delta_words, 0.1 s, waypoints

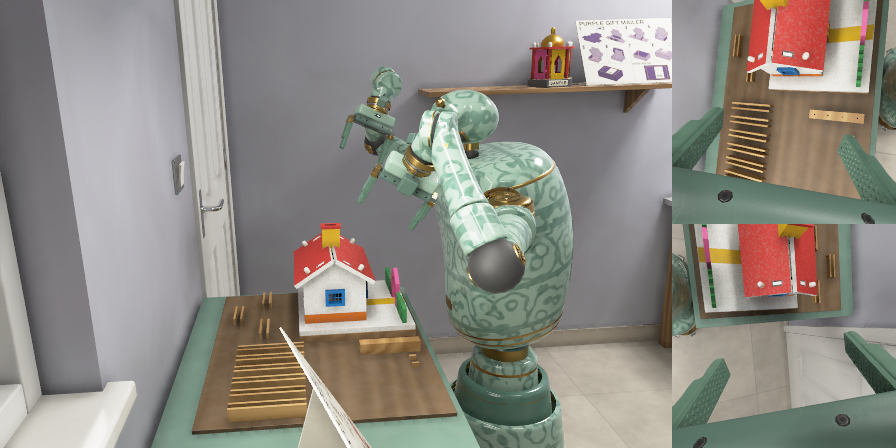R 65 279 1696, -35 88 -31, -88 -43 -21, 110. L 100 327 1233, -43 82 37, 88 48 -4, 110. Base. Camera 1479, -1 28 96, 100 3 0

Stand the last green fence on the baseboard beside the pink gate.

done
